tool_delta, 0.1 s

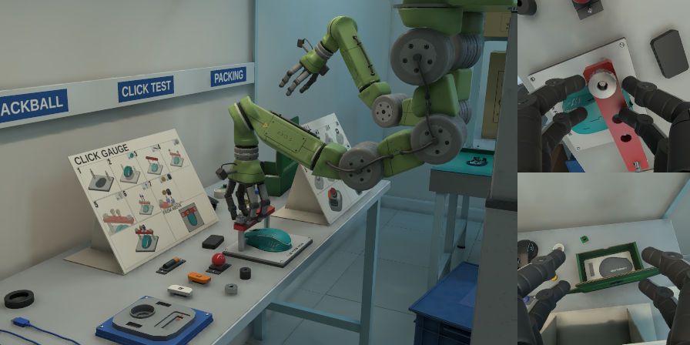R 116 197 1882, -57 74 35, 53 0 85, 74, tips 18 -45 146, 18 45 147, -18 45 147, -18 -45 147. L -26 462 1333, 1 100 0, -65 1 76, 35, tips 19 25 146, 18 -26 147, -18 -25 146, -18 25 146. Base. Camera 562, 0 25 97, 100 -1 0

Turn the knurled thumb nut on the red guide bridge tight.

R500500500500500500501t500500500i500500500m500499500r500500500 L502508501500500442499t500500500i500500500m500500500r500501500 B500500500
